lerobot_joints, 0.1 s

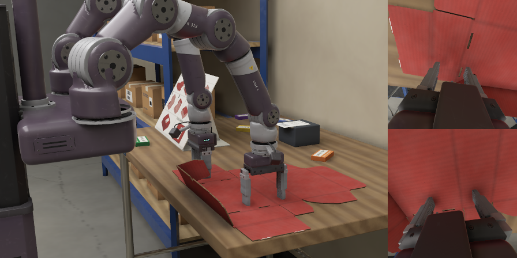R joints -13 50 44 57 0 29 -76, 485 -88 15, 0 0 -100, 100 -1 0, 94. L joints -7 37 48 83 2 13 5, 403 143 32, 0 -1 -100, -1 -100 1, 61. Torso joints 780. Base. Camera -133 -1180 494, 35 91 -23, 93 -37 -3
{"right_j1.pos": -13.3, "right_j2.pos": 50.2, "right_j3.pos": 44.0, "right_j4.pos": 57.0, "right_j5.pos": 0.1, "right_j6.pos": 28.7, "right_j7.pos": -76.4, "right_grip.pos": 100, "left_j1.pos": -7.3, "left_j2.pos": 36.6, "left_j3.pos": 47.6, "left_j4.pos": 83.4, "left_j5.pos": 2.0, "left_j6.pos": 12.6, "left_j7.pos": 4.6, "left_grip.pos": 65, "t1.pos": 779.8, "forward.pos": 0.0, "left.pos": 0.0, "turn_left.pos": 0.0}

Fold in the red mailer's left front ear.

{"right_j1.pos": -13.3, "right_j2.pos": 52.3, "right_j3.pos": 44.3, "right_j4.pos": 56.0, "right_j5.pos": 0.3, "right_j6.pos": 27.2, "right_j7.pos": -76.9, "right_grip.pos": 100, "left_j1.pos": -3.0, "left_j2.pos": 42.9, "left_j3.pos": 41.9, "left_j4.pos": 75.2, "left_j5.pos": 2.7, "left_j6.pos": 20.9, "left_j7.pos": -1.2, "left_grip.pos": 65, "t1.pos": 778.6, "forward.pos": -0.1, "left.pos": -0.1, "turn_left.pos": 0.0}
